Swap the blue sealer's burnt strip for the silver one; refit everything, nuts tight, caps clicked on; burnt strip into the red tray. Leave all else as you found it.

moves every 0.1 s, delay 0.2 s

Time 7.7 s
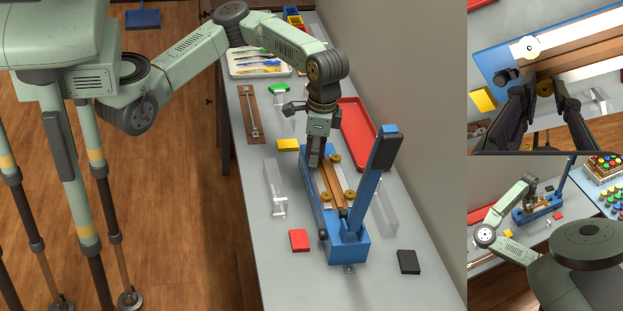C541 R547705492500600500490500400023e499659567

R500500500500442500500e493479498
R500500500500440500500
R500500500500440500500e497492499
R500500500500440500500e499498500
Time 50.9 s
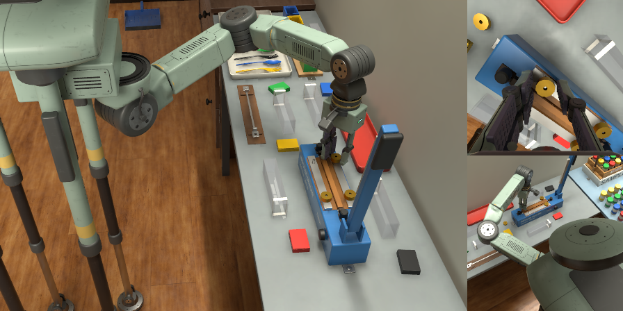C541 R561705493500600500566500425032e504661562

R500500500500513500500
hold
R500500501
hold
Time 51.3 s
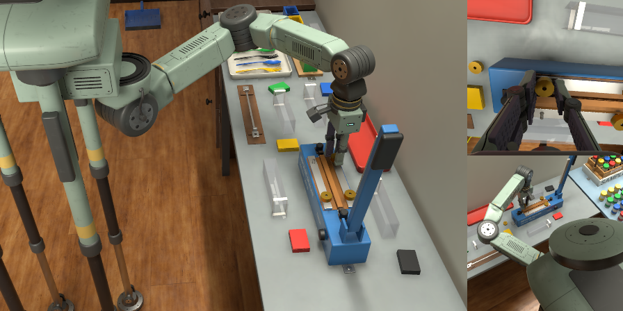C541 R561705493500600500518500402024e504659562

R500500501500495500500
R500500501500475500500
R500500501500454500500
R500500501500443500500
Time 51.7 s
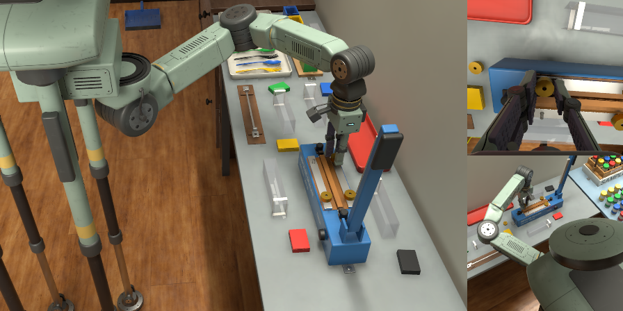C541 R561705493500600500520500402023e504659562

R500500501500438500500
R500500501500437500500
R499500501500437500500
R499500501500438500500
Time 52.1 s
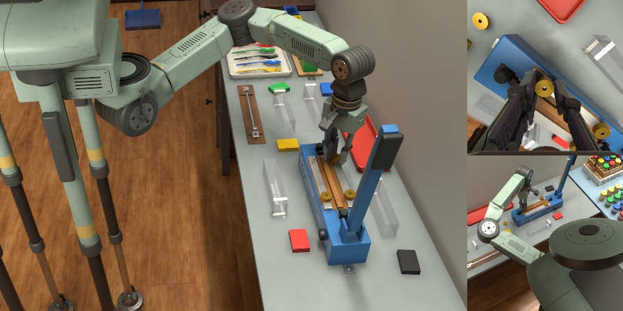C541 R561705493500600500588500452023e502652561

R499500500500439500500e497491499
R499500500500439500500e499498500
R499500500500437500500e500499500
R499500500500438500500e500502501
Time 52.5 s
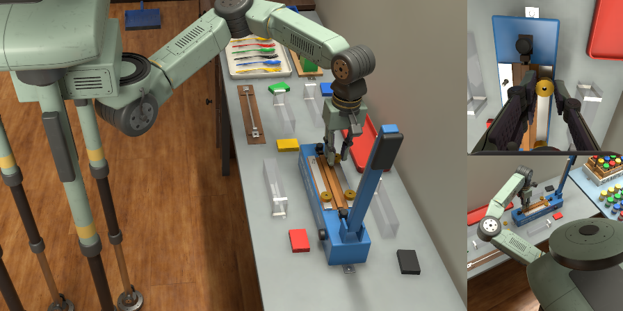C541 R561705493500600500596500527023e501648561

R499500500500438500500
R500500500500439500500e501503501
R500500500500439500500
R500500499500440500500e500500500
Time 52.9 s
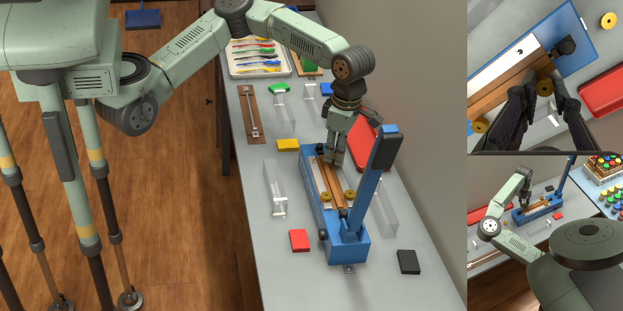C541 R561705494500600500537500593023e500648560

R500500499500439500500e500502500
R500500499500438500500e499499500
R500500500500438500500e501502500
R500499500500439500500
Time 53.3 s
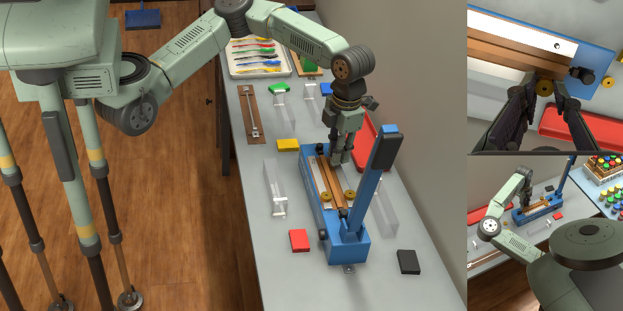C541 R561705494500600500451500587023e501649561

R501498500500438500500e500499500
R500497500500440500500e500500500
R500497500500445500500
R500498500500464500500
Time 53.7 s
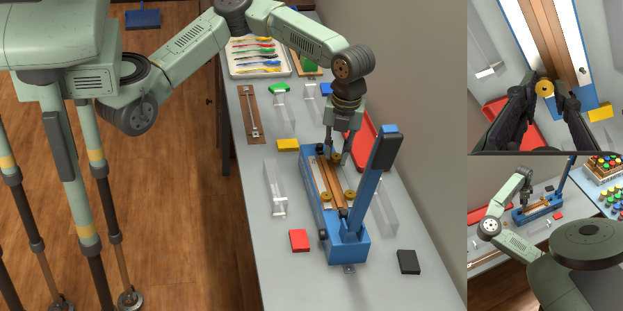C541 R561704493500600500401500516023e500648560

hold
hold
hold
R500494500
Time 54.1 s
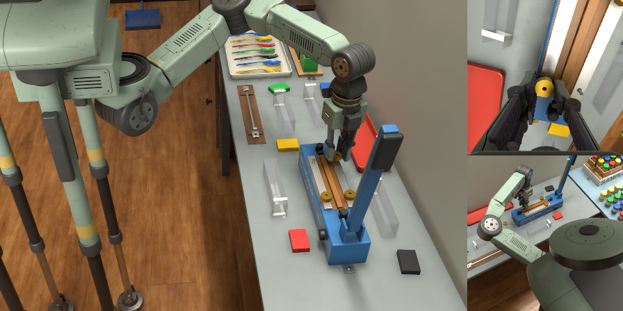C541 R561704493500600500407500463023e500646560

R500488501500501500500
R501481503500509500500
R501479507500519500500
R502484512500534500500e499506505
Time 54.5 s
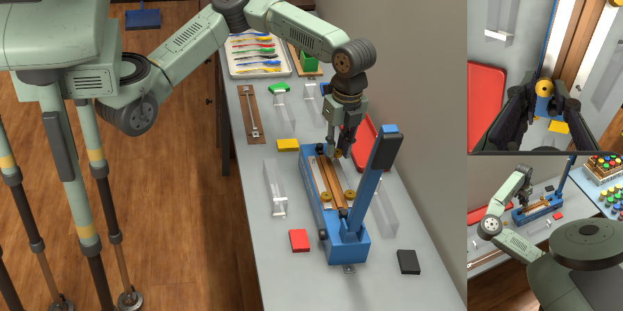C541 R561699494500600500405500468023e499644560

R503492516500546500500e500515509
R504497519500553500500e500518510
R504499519501554500500e499517510
R503500519501555500500
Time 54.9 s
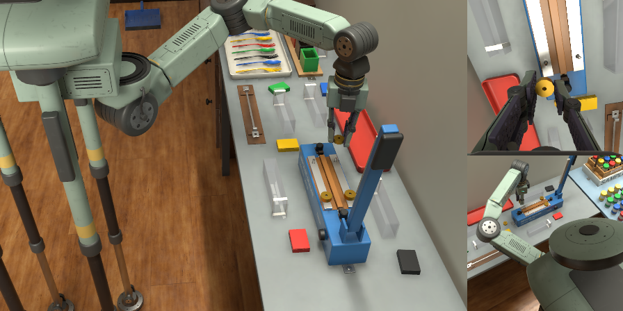C541 R562694500500600499404500529023e499649563

R503500519500555500500
R503500520500555500500e493501507
R503500520500555500500e492499507
R503500519500555499500e493502507
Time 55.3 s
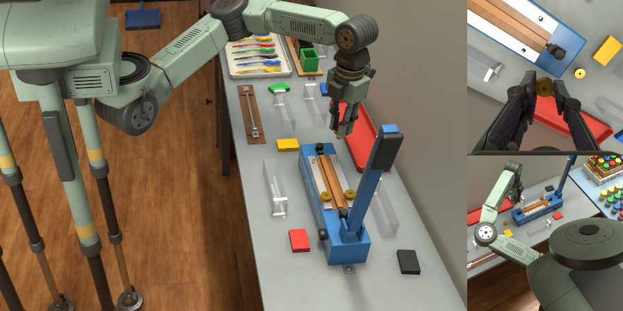C541 R563694509500600500455500589023e497653567

R504500519500556500500e493499506
R504500519501555500500e493500506
R503499519500555500500e495504506
R503501519500556500500e493500506
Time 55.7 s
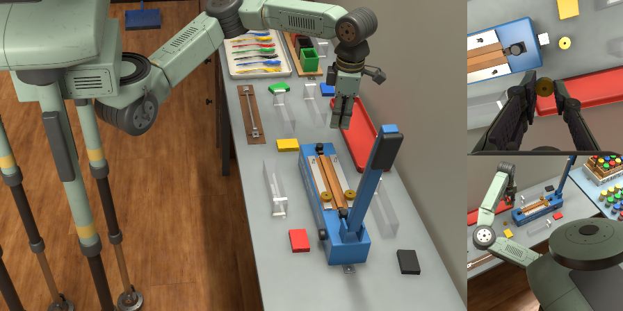C541 R565694516500600500523500597023e495654569

R504502520500555500500e493500506
R503508519500554500500e495505506
R503517517500550500500e493505507
R502529512500533500500e495509507
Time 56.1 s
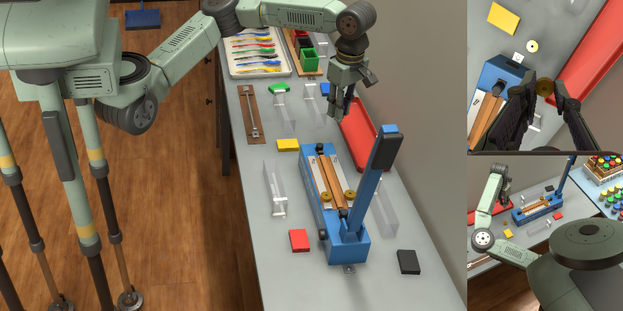C541 R566695524500600500587500550023e492654571

R501539505500514500500
R500544500500504500500
R500543500
R500534500
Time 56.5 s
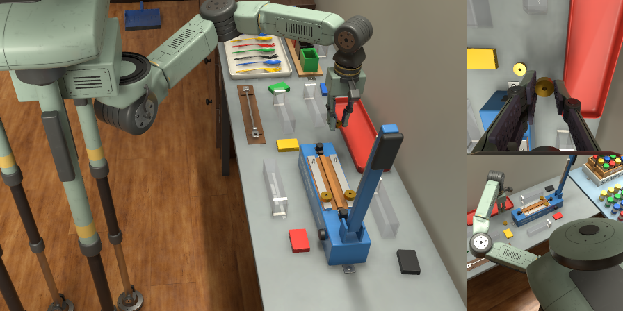C541 R567709528500600500599500512023e491659574

R500527500
R500518500
R499512500500500499510
R500506500500500500509
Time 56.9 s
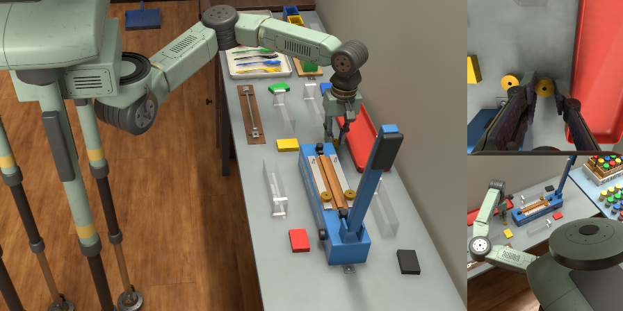C541 R567723528500600500599500512023e491667576

R500502500500500500500
hold
hold
hold
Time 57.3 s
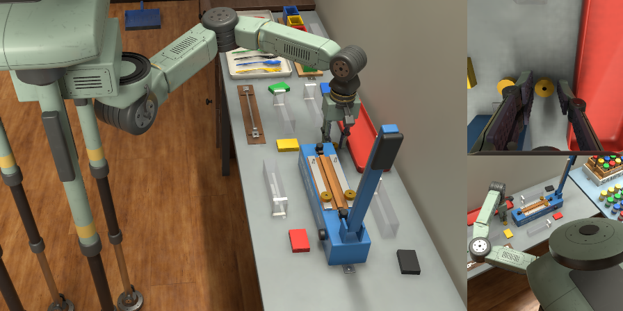C541 R567725528500600500599500511032e490668576

R500494500
R500486500
R500473500
R500462500
R500456500
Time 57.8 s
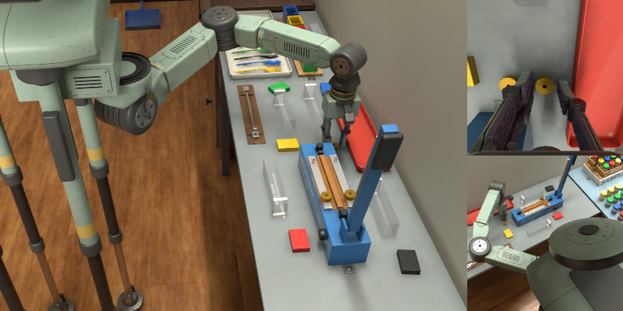C541 R567722528500600500599500512032e490667576

R500456498500502500500
R500459489500512500500
R499465478500525500500
R499480464501540500500
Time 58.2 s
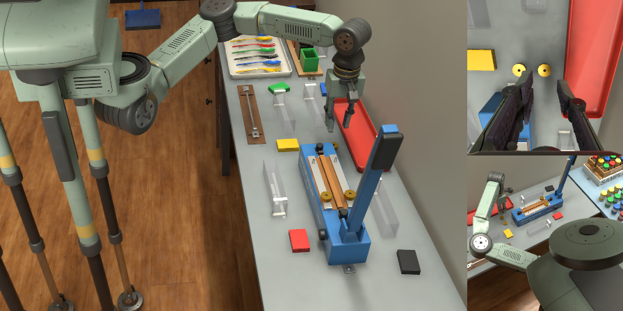C541 R567705528500600500599500511032e490658574

R499493454501551500500
R499500450500555501500e520495479
R498501448500557501500e520494477
R498500448500557500500
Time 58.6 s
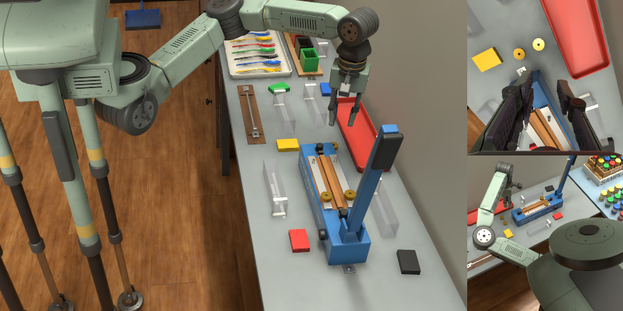C541 R566695512500600500586500449032e499654565

R498501449500557500500
R498501449499557500500
R498500450499556500500e519496471
R498500451500556500500e517492468
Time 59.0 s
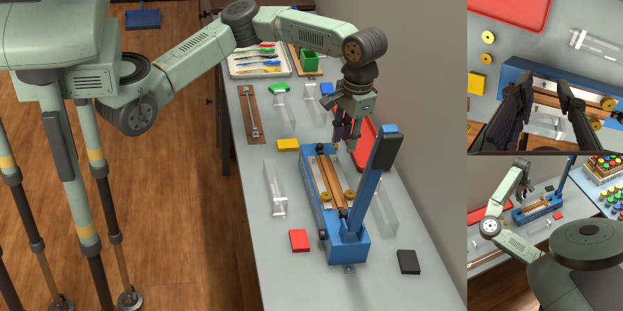C541 R565695489500600501519501402032e509656554

R498500451500556500500e518499467
R499507460500546500500
R499513471499533500500
R499517484499518500500
